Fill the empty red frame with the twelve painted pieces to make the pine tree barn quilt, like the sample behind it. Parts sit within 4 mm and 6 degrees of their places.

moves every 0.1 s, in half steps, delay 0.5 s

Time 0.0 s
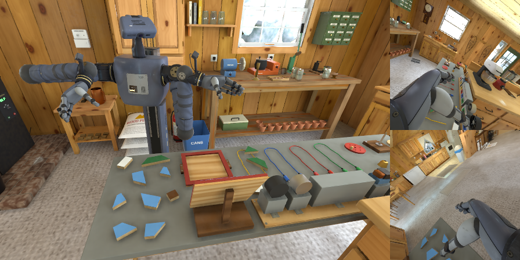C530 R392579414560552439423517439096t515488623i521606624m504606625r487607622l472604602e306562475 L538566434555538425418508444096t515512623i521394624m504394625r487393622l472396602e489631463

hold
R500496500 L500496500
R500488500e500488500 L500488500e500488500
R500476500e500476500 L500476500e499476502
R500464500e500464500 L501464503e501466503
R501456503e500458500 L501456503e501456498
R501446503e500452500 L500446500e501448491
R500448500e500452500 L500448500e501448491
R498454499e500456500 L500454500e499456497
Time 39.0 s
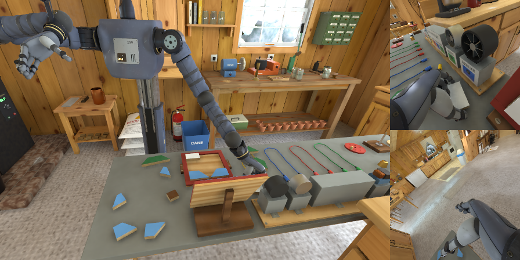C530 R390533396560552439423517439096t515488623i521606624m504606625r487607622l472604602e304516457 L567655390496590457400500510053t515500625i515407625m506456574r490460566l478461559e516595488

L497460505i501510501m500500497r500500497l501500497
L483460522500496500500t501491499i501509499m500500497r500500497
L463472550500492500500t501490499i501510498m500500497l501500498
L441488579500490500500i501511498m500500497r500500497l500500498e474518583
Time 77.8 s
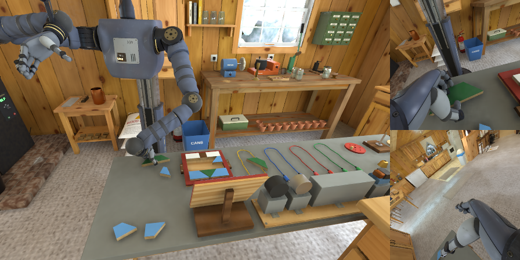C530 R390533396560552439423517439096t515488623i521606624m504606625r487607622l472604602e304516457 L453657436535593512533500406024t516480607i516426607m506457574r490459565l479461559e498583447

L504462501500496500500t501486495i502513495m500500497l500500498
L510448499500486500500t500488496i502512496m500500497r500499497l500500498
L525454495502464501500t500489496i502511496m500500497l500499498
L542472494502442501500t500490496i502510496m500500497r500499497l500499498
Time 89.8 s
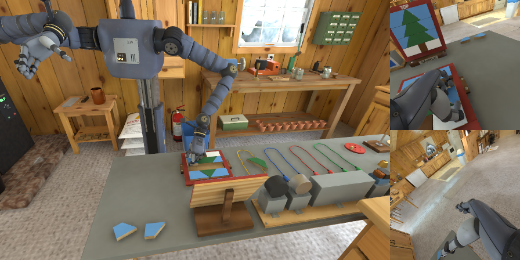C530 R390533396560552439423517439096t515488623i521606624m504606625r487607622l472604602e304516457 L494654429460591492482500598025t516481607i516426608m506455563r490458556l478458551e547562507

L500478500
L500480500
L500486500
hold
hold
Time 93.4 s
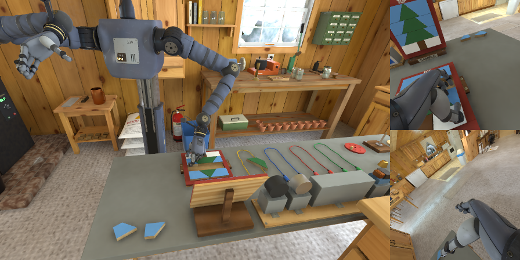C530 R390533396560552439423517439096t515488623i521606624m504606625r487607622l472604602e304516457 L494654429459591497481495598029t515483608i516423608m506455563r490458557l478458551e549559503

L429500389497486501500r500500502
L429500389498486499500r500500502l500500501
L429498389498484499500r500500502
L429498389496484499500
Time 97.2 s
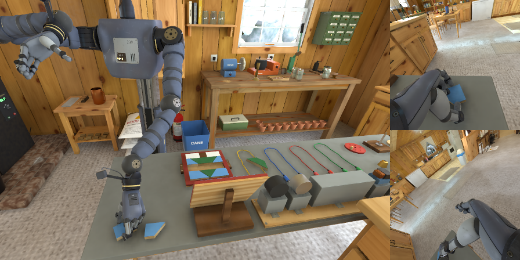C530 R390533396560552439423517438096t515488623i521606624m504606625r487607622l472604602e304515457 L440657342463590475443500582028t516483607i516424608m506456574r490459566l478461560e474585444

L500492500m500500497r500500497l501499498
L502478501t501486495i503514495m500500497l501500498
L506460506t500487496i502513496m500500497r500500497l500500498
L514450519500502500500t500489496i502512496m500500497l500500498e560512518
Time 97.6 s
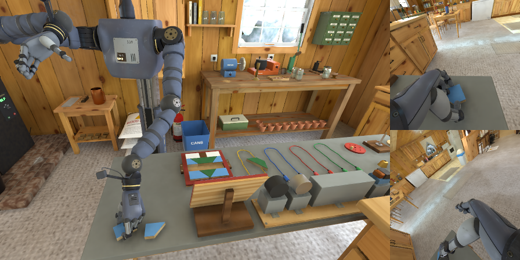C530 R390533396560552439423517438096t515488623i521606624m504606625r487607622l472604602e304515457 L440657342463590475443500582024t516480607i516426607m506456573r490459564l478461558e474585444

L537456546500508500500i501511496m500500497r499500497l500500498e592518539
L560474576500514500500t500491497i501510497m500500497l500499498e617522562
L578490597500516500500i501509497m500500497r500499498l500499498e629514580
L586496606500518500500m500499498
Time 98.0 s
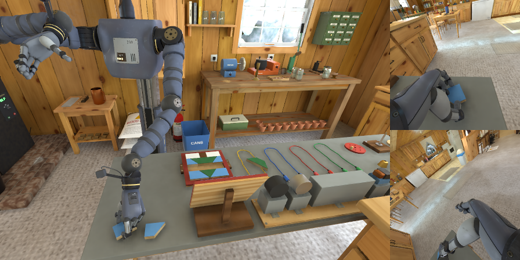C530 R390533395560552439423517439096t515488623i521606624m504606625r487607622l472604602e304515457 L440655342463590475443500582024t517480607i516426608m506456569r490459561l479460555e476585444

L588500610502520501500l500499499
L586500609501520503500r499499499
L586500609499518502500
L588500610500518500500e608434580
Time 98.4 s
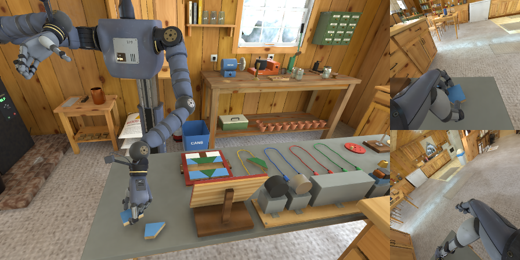C530 R389533395560552439423517438096t515488623i521606624m504606625r487607622l472604602e304516457 L447647352463590477447500585024t517480607i516426608m506456565r490460558l479460553e494589452

L588502610502520501500e600418570
L587500608502520501500e588410567
L586500606500518500500e574408563
L582502604500516500500
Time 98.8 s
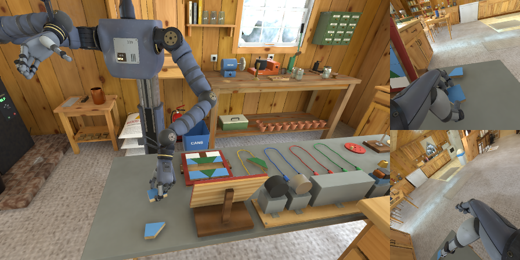C530 R390533396560552439423517438096t515488623i521606624m504606625r487607622l472604602e304516457 L463646372460590481457500591025t517480607i516426608m506455563r490459557l478459551e520587471

L569512588502516501500
L551518565502512501500
L529518536
L510516514500502500500
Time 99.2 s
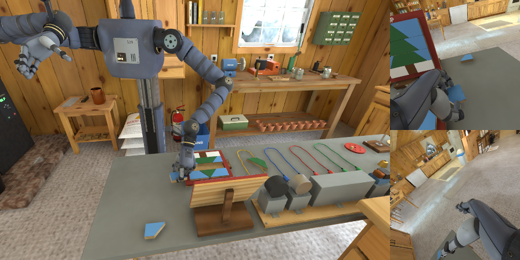C530 R390533396560552439423517438096t515488623i521606624m504606625r487607622l472604602e304516457 L484646398458590487472500596025t517480607i516426608m506455563r490458556l478458551e541571488

hold
L500502500
hold
hold
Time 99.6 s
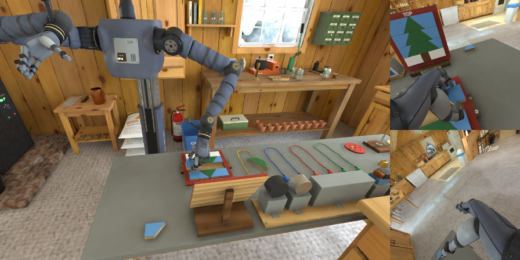C530 R390533396560552439423517438096t515488623i521606624m504606625r487607622l472604602e304516457 L498648417456590492482500598025t517480607i516426608m506455563r490458556l478458551e550557498

hold
L503502499499502502500
L503506499
L502510501499502502500
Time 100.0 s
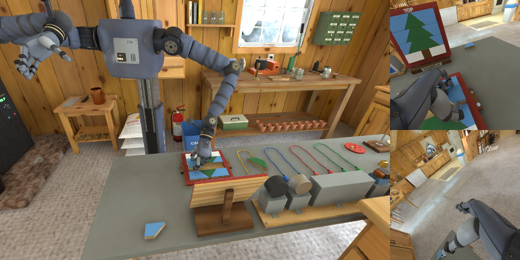C530 R390533396560552439423517439096t515488623i521606624m504606625r487607622l472604602e304516457 L500650418456590492483500599025t517480607i516426608m506455563r490458556l478458551e550558500

L499512502
L500514500
L500512500
L498510499
L498508499
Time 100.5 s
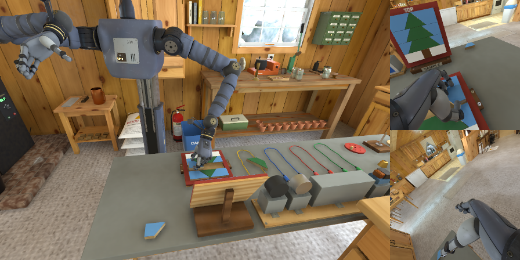C530 R390533396560552439423517439096t515488623i521606624m504606625r487607622l472604602e304516457 L500650418456589492484500599025t517480607i516426608m506455563r490458556l478458551e550558500

L498504499
L497500501
hold
hold
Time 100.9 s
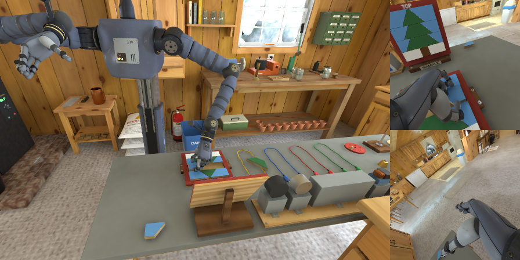C530 R390533396560552439423517438096t515488623i521606624m504606625r487607622l472604602e304516457 L500653419455589492485501599025t517480607i516426608m506455563r490458556l478458551e548560500

hold
Lt500496499i501505499
L500502500t499500500i500501500
L500500500t500502500i500498500
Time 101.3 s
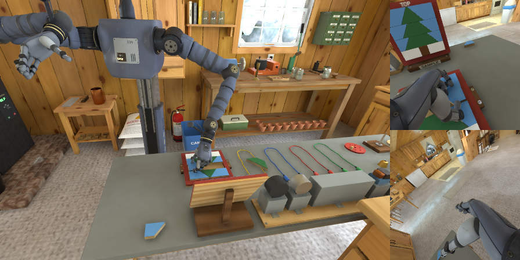C530 R390533396560552439423517439096t515488623i521606624m504606625r487607622l472604602e304516457 L500654418455589492484501599025t517480607i516426608m506455563r490458556l478458551e548561500

L500496500t499503500i500497500
L500488500t499505501i499495500m500500501r500500501l500500501
L504480501500496500500t500503500m500501505r500500503l501502503
L523468505500480500500m500502507r500501504l501503504
L547462512500462500500m500501507r500502507l501503504
L574472518501442498500i500500499m500500506r500501505l501502503
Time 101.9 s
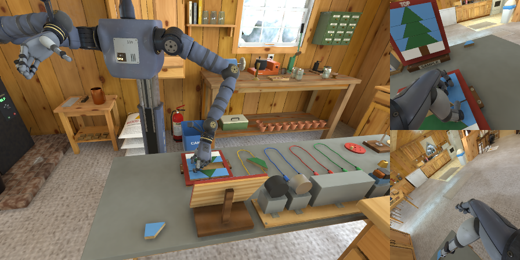C530 R390533396560552439423517439096t515488623i521606624m504606625r487607622l472604602e304516457 L500654418455589492485501599025t516481607i516426608m506455563r490458556l478458551e548561500

L596486522501426498500r500500504l500500502e472530594
L608496525499416497500r500500502l500500502e457544591
L611498525499414497500m500500501r500500502e449552574
L608500521501414498500m500500501l501500502
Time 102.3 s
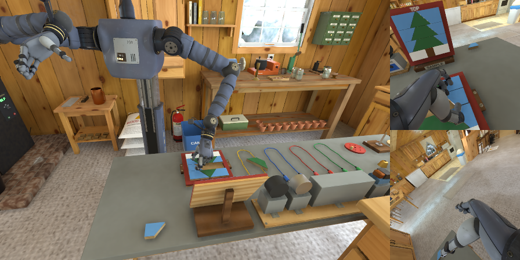C530 R390533395560552439423517438096t515488623i521606624m504606625r487607622l472604602e304516457 L503649419456589488475501597031t516485607i516421608m506457569r490459560l479461555e549559503

L607502520503414499500
L605502519502414501500l500499501e451562506
L605502519500414500500e456560483
L605502519501414498500e461558465
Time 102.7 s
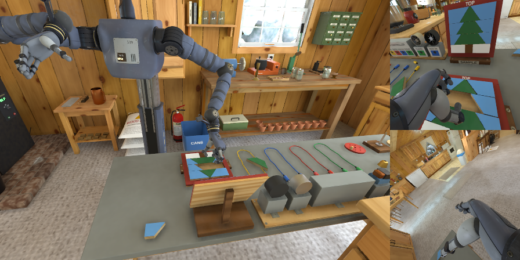C530 R390533396560552439423517438096t515488623i521606624m504606625r487607622l472604602e304516457 L524646423469590468429501570031t516485607i516421607m506457573r490460565l478462558e544563521

L606504517503414499500e467556445
L605506514502414501500e473550425
L602510512502416501500e478542409
L592522510502424501500e483532402
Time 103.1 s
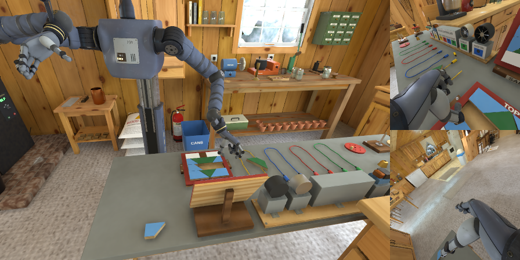C530 R390533396560552439423517439096t515488623i521606624m504606625r487607622l472604602e304516457 L545646426490590457403500523031t516485607i516421607m506457574r490460566l479462559e534575528

L576534509502436501500e486522405
L546532504502460501500e492510432
L517522499500482500500
L503510499
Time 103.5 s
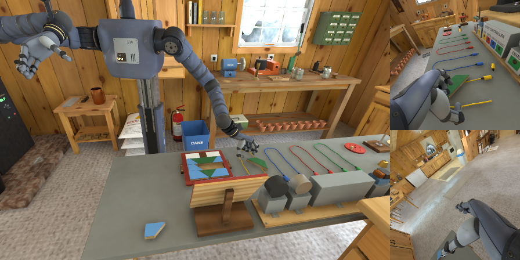C530 R390533396560552439423517439096t515488623i521606624m504606625r487607622l472604602e304516457 L572646431519590462411500455031t516485607i516421607m506457574r490460566l478461560e527586518

hold
hold
hold
hold
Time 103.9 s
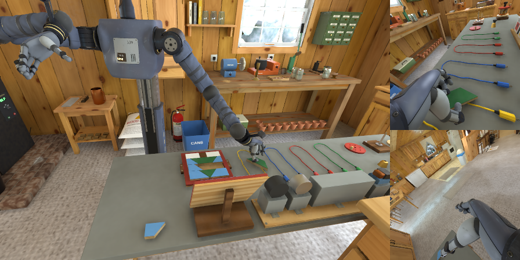C530 R390533395560552439423517439096t515488623i521606624m504606625r487607622l472604602e304516457 L586652433531591472434500425031t516485607i516421607m506457574r490460566l478461560e524591501

hold
L498508499t499502502i499499503
L498516499
L497520501
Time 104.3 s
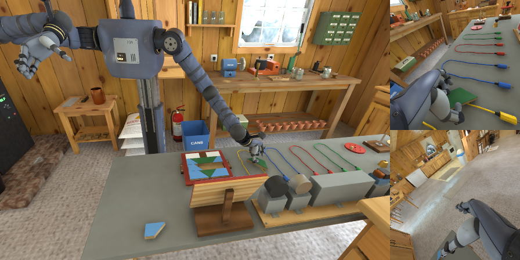C530 R390533396560552439423517438096t515488623i521606624m504606625r487607622l472604602e304516457 L586653434532591472435500424031t516485607i516421607m506457574r490460566l478461560e524591499

L498518499
L500510500
hold
hold
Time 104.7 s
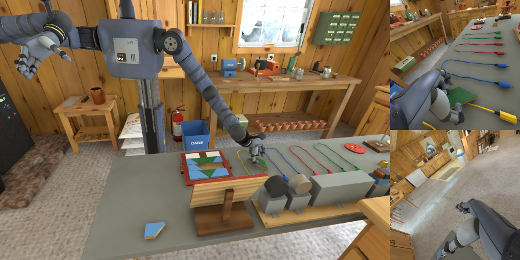C530 R390533396560552439423517439096t515488623i521606624m504606625r487607622l472604602e304516457 L586654433532591472435500424032t516485608i515420609m506457574r490460566l478461560e524591499

hold
L500500500t501496497i501504497
Lt501495497i501505497
Lt501495498
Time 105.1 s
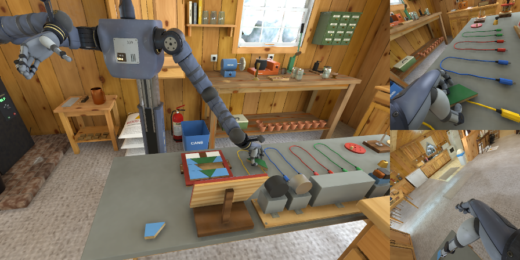C530 R390533396560552439423517439096t515488623i521606624m504606625r487607622l472604602e304516457 L585657433532591472435500424033t515486609i515420610m506457574r490460566l478461560e523592498

Lt501495500i501505500
Lt500497500i500503500
Lt500491498i501509497m500500497r500500498l501500498
Lt501485495i502514494r500500497
Lt501483495i503516493m500500497l501499497
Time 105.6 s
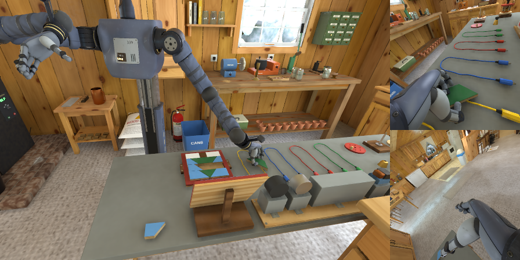C530 R390533396560552439423517439096t515488623i521606624m504606625r487607622l472604602e304516457 L585657433532591472435500424027t516482606i516424608m506457574r490460566l478461560e523592498

L500498500m500500497r500500497
L500492500t501484495m500500497r500500497l501500498
L500480500500502500500t501485495i502515494m500500497l500500498
L496460499500506500500t501487495i502513495m500500497r500500497l500500498
L488448500500512500500t501488496i502512496m500500497l500500498
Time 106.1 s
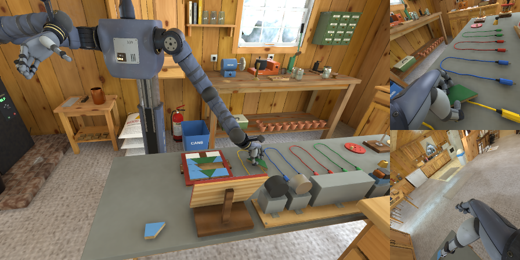C530 R390533396560552439423517439096t515488623i521606624m504606625r487607622l472604602e304516457 L585657433532591472435500424024t516480607i516426608m506456573r490460565l479461559e523592498

L468456498500532500500t500489496i502511496m500500497r500499497l500499498
L445472493500554500500m500500497l500499498e517478576
L427486491500570500500t499490497i501510497m500499498r500499498l500499498e521468585
L419494488500578500500m500499498r500499498e523460582
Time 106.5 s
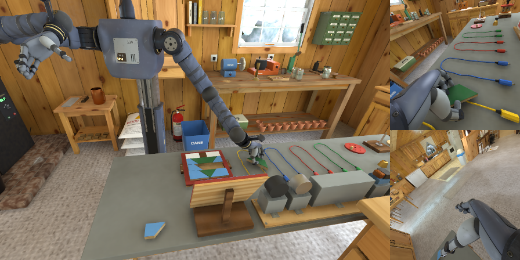C530 R390533396560552439423517439096t515488623i521606624m504606625r487607622l472604602e304516457 L585655433532591472435500424024t517480607i517426608m506456568r490460561l479460555e523591499

L416500486500582500500t500491497m500499499l500499499e527454572
L417500484500584500500r500499499e532446557
L417502484500584500500r500498499e537438541
L417500484499584502500e544434524
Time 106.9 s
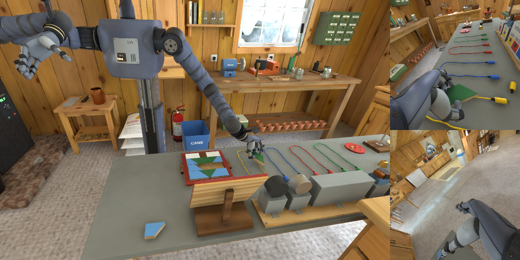C530 R390533395560552439423517438096t515488623i521606624m504606625r487607622l472604602e304516457 L579647432525591466419500441024t517480607i517426608m506456565r490459558l478459553e526589510

L417500484499584502500e549432506
L418500482499584502500e553430482
L418500479500584500500e555428460
L418500479500584500500
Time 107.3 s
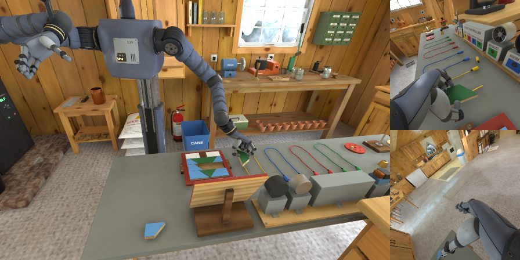C530 R390533396560552439423517438096t515488623i521606624m504606625r487607622l472604602e304516457 L560646429502591459400500496024t516480607i516426608m506455563r490458556l478458551e531579525

L419500478500584500500
L421502479501580503500
L436510482499566502500
L457516486500548500500
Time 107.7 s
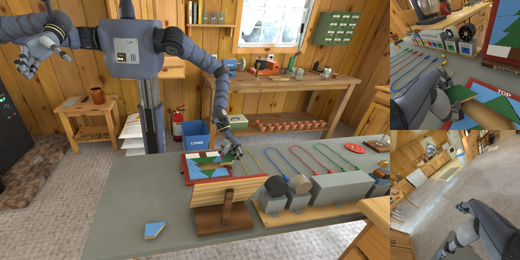C530 R390533396560552439423517438096t515488623i521606624m504606625r487607622l472604602e304515457 L542646426477591465416500554024t517480607i516426608m506455563r490457555l478458551e541565527

L479514491500526500500
L496510495
L500506500500502500500
hold
